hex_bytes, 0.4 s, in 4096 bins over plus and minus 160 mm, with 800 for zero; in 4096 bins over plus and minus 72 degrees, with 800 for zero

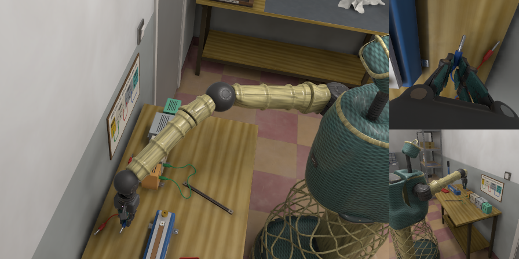R -138 1439 890, -1 100 0, -94 -1 34, 13. Camera 1518, 6 72 69, 100 -8 0

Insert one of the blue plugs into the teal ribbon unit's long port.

64E87C38C8057FB80FFFF
